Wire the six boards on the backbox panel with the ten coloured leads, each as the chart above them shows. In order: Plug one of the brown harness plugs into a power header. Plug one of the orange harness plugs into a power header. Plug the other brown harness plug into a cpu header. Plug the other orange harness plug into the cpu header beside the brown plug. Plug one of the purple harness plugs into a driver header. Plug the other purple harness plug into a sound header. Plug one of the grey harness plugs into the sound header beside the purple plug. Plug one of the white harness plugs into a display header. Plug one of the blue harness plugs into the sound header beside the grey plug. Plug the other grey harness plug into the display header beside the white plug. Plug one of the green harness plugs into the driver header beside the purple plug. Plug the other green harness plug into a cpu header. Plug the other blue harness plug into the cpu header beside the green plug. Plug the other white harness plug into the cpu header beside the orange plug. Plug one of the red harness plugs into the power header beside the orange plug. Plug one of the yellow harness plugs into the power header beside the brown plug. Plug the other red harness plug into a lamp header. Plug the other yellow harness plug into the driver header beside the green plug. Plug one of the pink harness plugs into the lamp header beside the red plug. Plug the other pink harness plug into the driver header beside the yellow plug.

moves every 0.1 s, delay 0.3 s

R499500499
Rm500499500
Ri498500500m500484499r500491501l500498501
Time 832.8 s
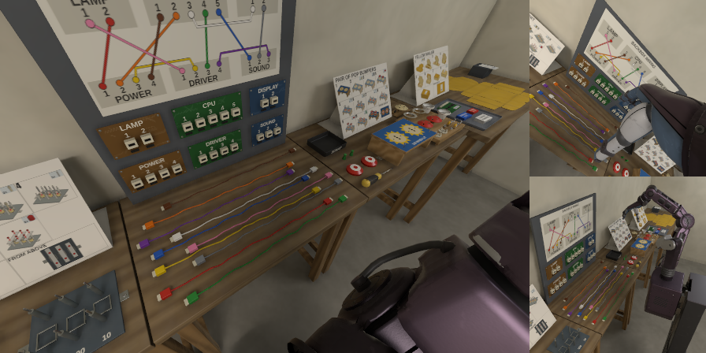C544 R511497336500600500441500581081t513490603i518589604m503590605r489590602l476588586e565488278 E464544

Ri496500500m500463488r500464495l502480506
Ri496500500m501453468r502446473l505455497
Ri497500500m502464463r502456456l506448473
Rm501484473l503467461
Rm501496488l502489470
R498500500m500499494l500500486
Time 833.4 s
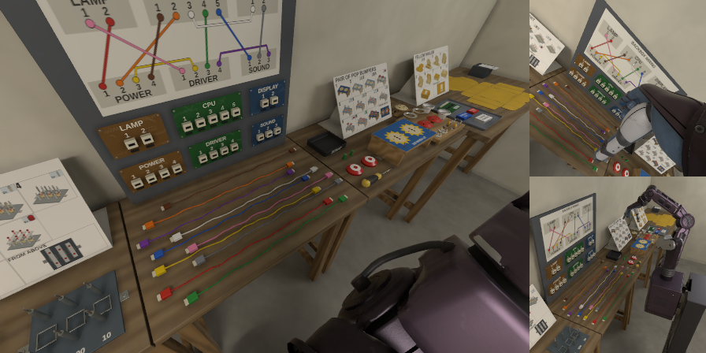C544 R511497336500600500441500581063t513490603i514589604m504541578r491536578l481543583e565488278 E464544

Rm500500496r500501496l501500495
Rl500501497
R499503503r500501497l500500499
R499508508499499501500l500500499
R499514514497499502500e508511518
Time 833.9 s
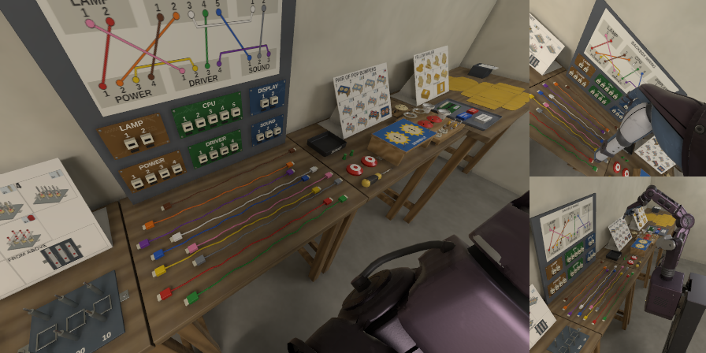C544 R511497337500600500441500581061t513489603i513589604m505537563r491534557l482533551e565488278 E464544

R500521520497499503500e510516524
R500527525496499505500e512520527
R499533528495499506500e514525531
R499539529495499506500e515531534
R499545530495499508500e516539535
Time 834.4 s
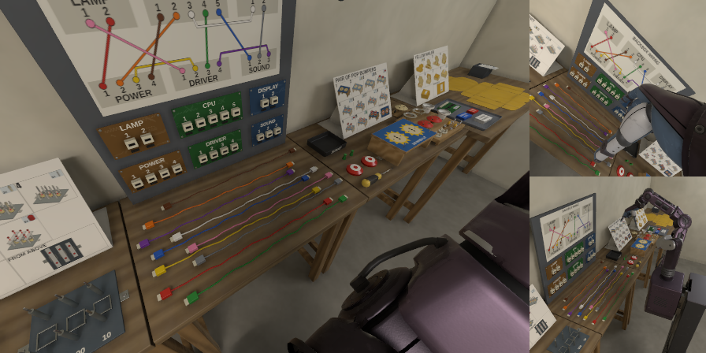C544 R511506345495600495440501580061t513489603i513589604m505537563r491534556l482533550e569494288 E464544

R500550530495500509500e517546534
R500555529494501510500e517553532
R501560526494503512500e517560528
R502563523494505513500e516565521
R504565519495506513500e515568513
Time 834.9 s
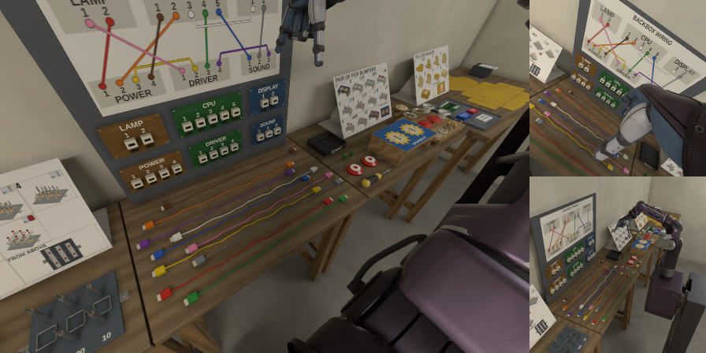C544 R511531361480597485439500579061t513489603i513589604m505537563r491534556l482533550e577516305 E464544

R506565515495507513500e513571506
R508565510495509513500e511573498
R511564506495511512500e510570488
R512561502495512512500e508565480
R515559498495514511500e506560474
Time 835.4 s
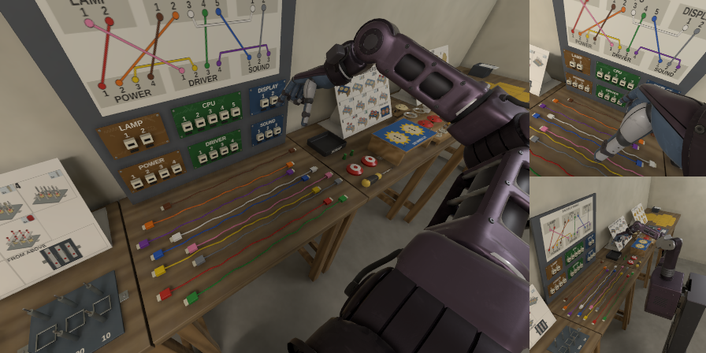C544 R513565370455587479450495586061t513489603i513589604m505537563r491534556l482533550e584552311 E464544

R517555494496514510500e504555468
R519550491497514508500
R519544490497514506500
R519539489497513505500
R517533488497512504500
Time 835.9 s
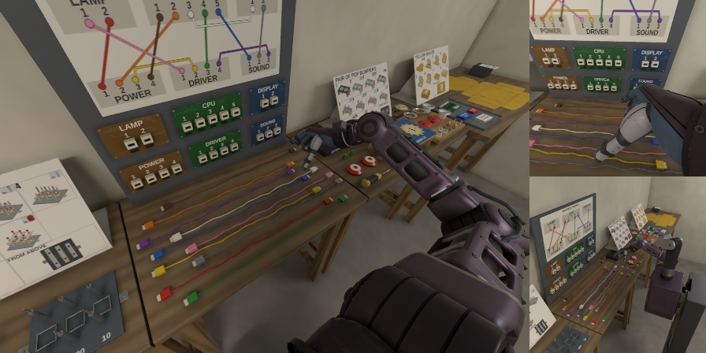C544 R521595370434574487474494596061t513489603i513589604m505537563r491534556l482533550e587583296 E464544

R515527488498511503500
R512520490498508502500
R509514493499506501500
R505509496499504501500e497509490
R501504498
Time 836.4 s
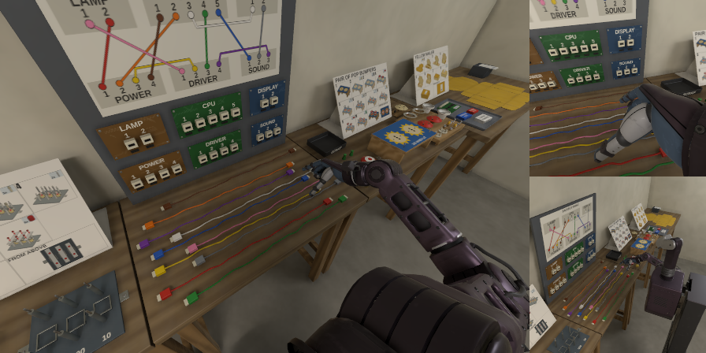C544 R530612365427569498495498600061t513489603i513589604m505537563r491534556l482533550e587596280 E464544

R499501499
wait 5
R498499500
hold
hold
hold
B501501505
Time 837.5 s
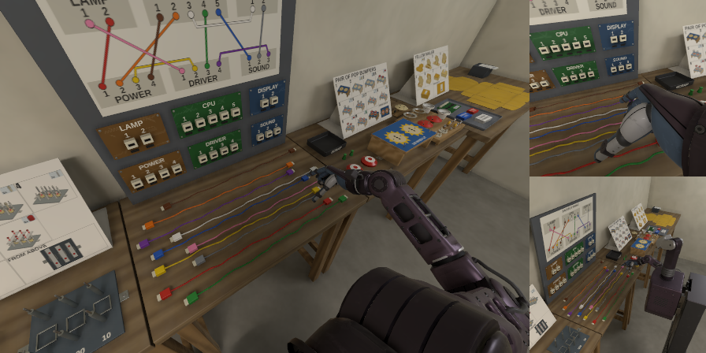C544 R532614364427568500499498600061t513489603i513589604m505537563r491534556l482533550e586598278 E464544

B503503515
R497500500 B505506529
B508509543
B510511555
B512513563
B512514569
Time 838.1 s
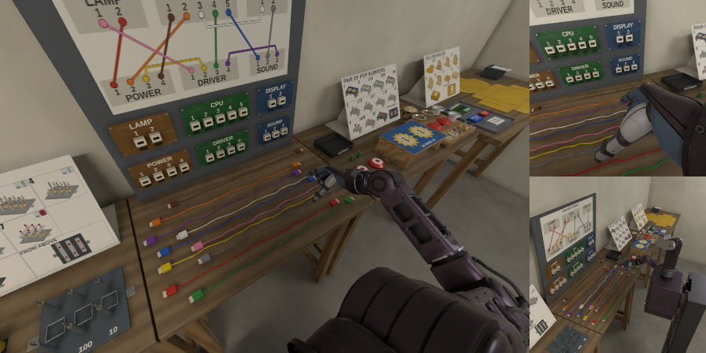C544 R531614364426568500499498600061t513489603i513589604m505537563r491534556l482533550e583598280 E464544

B513515573
B513515574
B513515571
B512513566
B511512560
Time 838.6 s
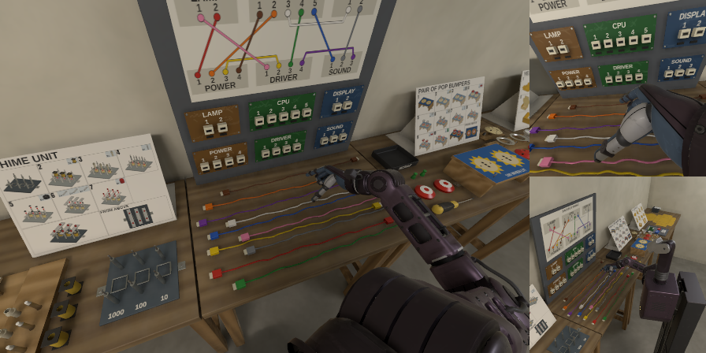C544 R531614363427568500499498600061t513489603i513589604m505537563r491534556l482533550e583598280 E464544

B509510550
B507508538
B504505524
B502502510
hold
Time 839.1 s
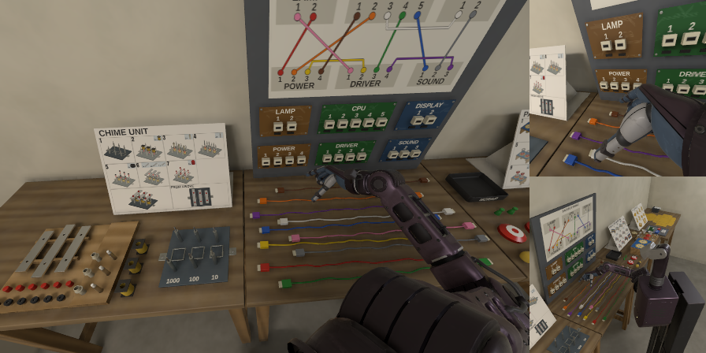C544 R532614363427568500499499600061t513489603i513589604m505537563r491534556l482533550e585598278 E464544

hold
hold
hold
E499500
E483499
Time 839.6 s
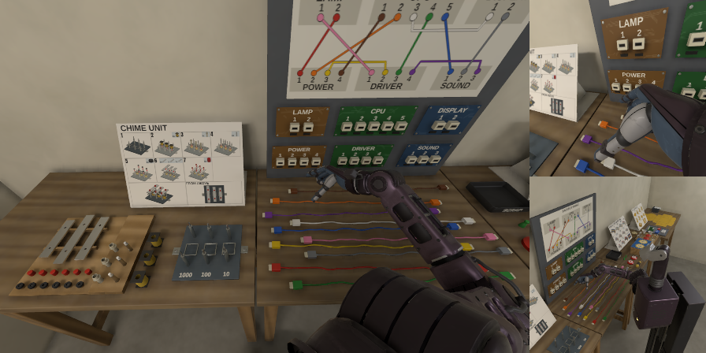C544 R532614364426568500499498600061t513489603i513589604m505537563r491534556l482533550e586598278 E464544

E455499
E424498
E406497
E408497
E432498
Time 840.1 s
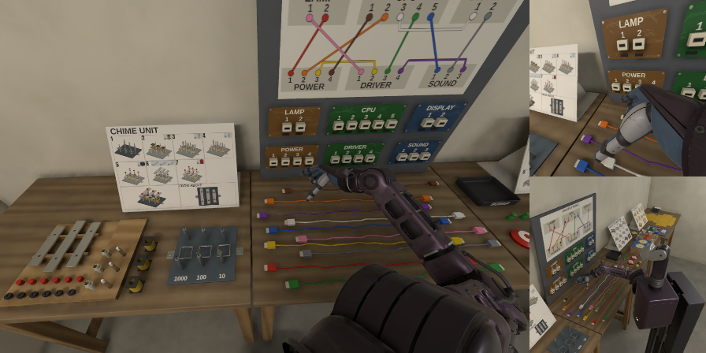C544 R518614366427568492488498599061t513489603i513589604m505537563r491534556l482533550e581598287 E458544

hold
hold
hold
hold
hold
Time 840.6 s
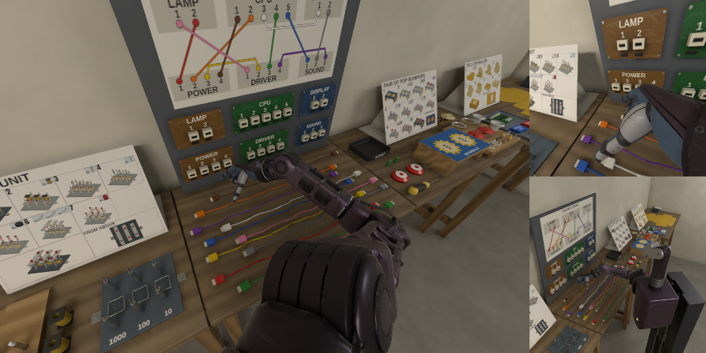C543 R466614365435568466452498588061t513489603i513589604m505537563r491534556l482533550e555598314 E436543

hold
R499500500t500501500i500499500
R498503504t500512501i500489501
R496508510t500512501i500486501
R493515520500501500500t500514501i500485501
R490521529500502500500t500512500i500487500
R489525534500502500500t500513500i500487500
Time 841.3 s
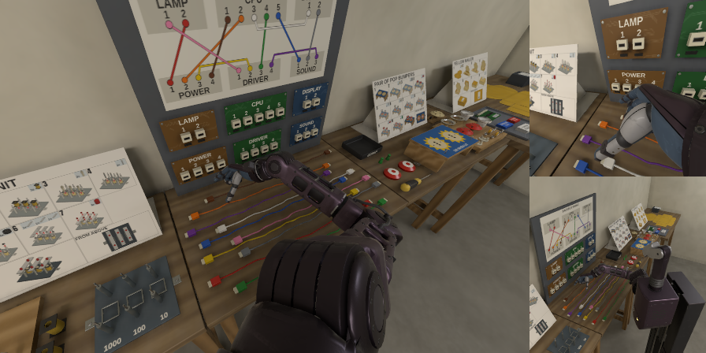C543 R465615366435568465451498587051t513496604i513582605m505537563r491534556l482533550e552599316 E435543

R489528535501502499500t500513500i500489500
R489530532501503499500i500495500
R489532529t500501500i500497500
R489534526501502500500t500502500
R489532521t501509498i501488498m500500499r500500499
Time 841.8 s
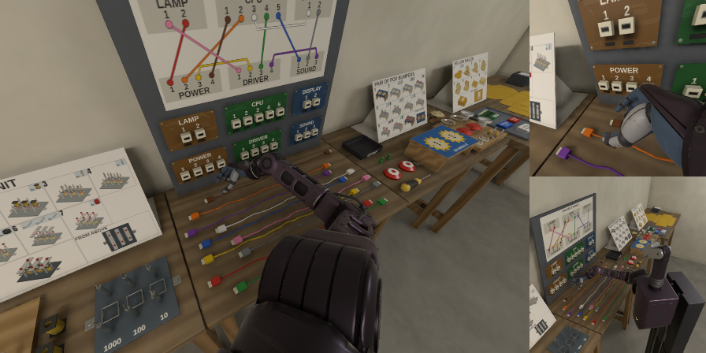C543 R460628382435568467453499588022t513515605i513562605m505537563r491534556l482533550e539601324 E435543

R491525513t500503500i500499500m501500500r501500500
R494515507500501499500t501514497i501487497m500500499r500500499l500500499
R498507503t499497501i499505501m500500501r500500501l501500500
hold
R500500499l500500501
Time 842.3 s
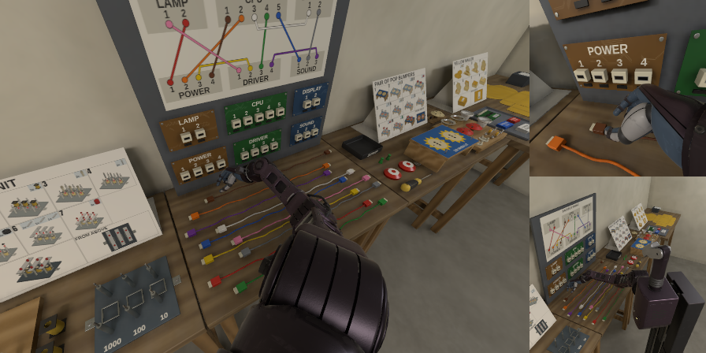C543 R455644393434568468455498589013t513521604i514556605m505537562r492534555l482533550e522604328 E435543

hold
hold
Rm500500499r500500499
hold
hold
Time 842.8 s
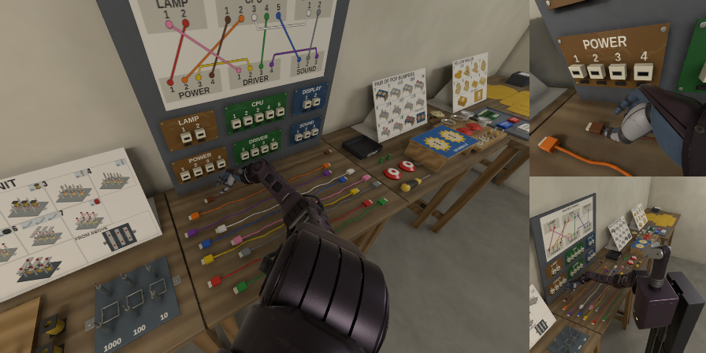C543 R455645394434568468456499590017t512519605i513560606m505537562r492534555l482533550e521604328 E435543

R501499499
hold
hold
R500499499
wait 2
R495502496501499500500
R489505494502498501500
R483509491502498501500
R480512490502497501500
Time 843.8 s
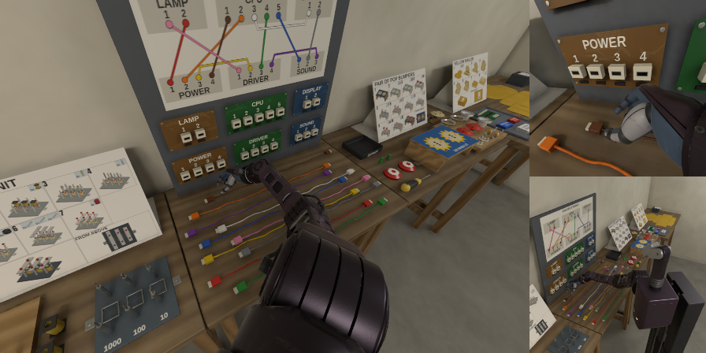C543 R455645394434568469456498590017t512519605i513560606m505537562r492534555l482533550e521604328 E435543

R486514492
R493514495501499501500
R498511498
R499509498
R500504499
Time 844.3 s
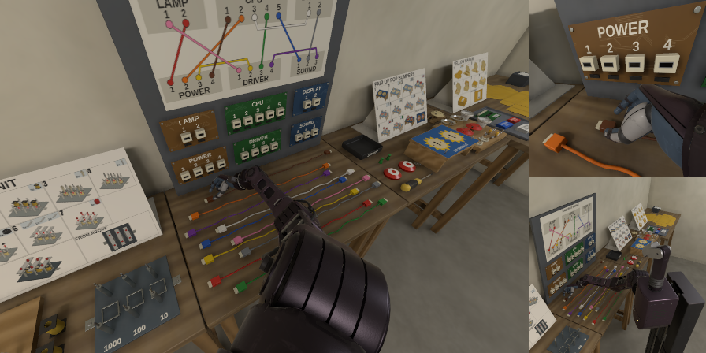C543 R448651391434568468452495588017t512519605i513560606m505537562r492534555l482533550e514606326 E435543

hold
hold
Rt498506500i500494500
hold
Ri500494500
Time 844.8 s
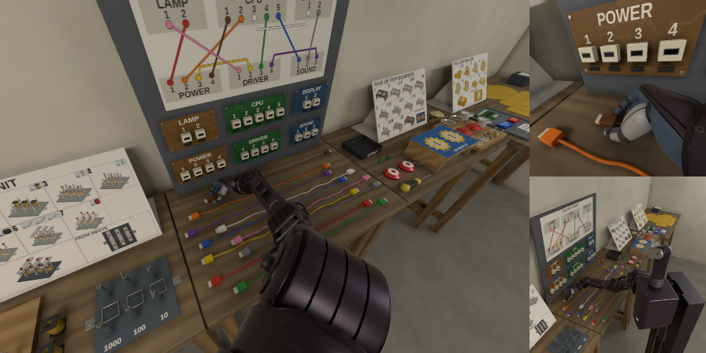C543 R447654391434568468452494588016t514519605i513560606m505537562r492534555l482533550e512606327 E435543

Rt498506500i500494500
Rt498506500i500494500
Rt499508498i501493498l501500499
Rt499514495i502487495m500500498r500500498l501500498
Rt499520492i503482492m500500497
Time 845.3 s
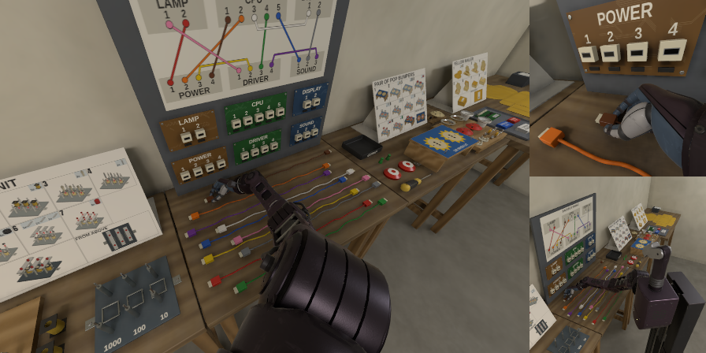C543 R447654391434568468452494588009t515524606i513553606m505537562r492534555l482533550e512606327 E435543

Ri503483493r500500497l501500498
Rt499520493i503482493m500500497l501500498
Rr500500498
Rm500500497r500500498l500500498
hold
Rt500523491i504479491m500500497r500500498l500500498
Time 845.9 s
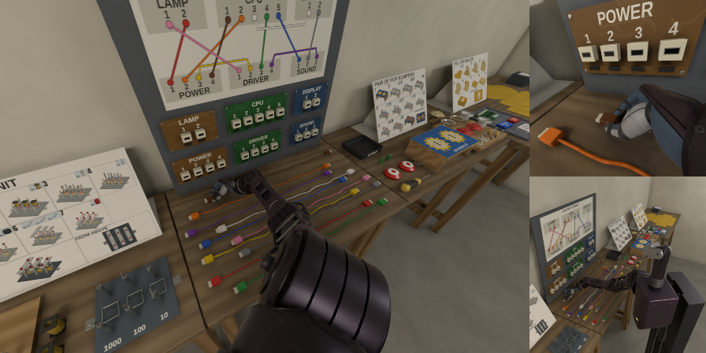C543 R447654391434568468452494588007t515525605i513552605m505537557r492534551l483533547e512607327 E435543

R500496498t500526489i504476489r500500498
R501492497i505475489m500500498r500500498l500501498
R503486495500503500500t500519493i503481493m500500498r500501498
R505483494500507499500t501512497i501487496
R507484492500511499500m500501498l500501499
R507486491499515500500m500501499r499501499
